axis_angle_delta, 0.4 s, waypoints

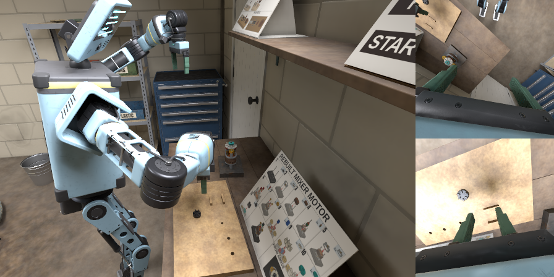R 308 -372 938, 0 -1 -100, 48 88 -1, 44. L 432 11 1317, 0 0 -100, 0 100 0, 110. Base. Camera -54 -992 1547, 46 74 -48, 84 -54 -2

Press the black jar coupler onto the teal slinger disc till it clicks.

right position: -5.5 -3.4 -5.0; rotation: 0.00 0.00 1.00 1.0
left position: 0.0 0.0 0.0
base: 0.0 0.0 0.0
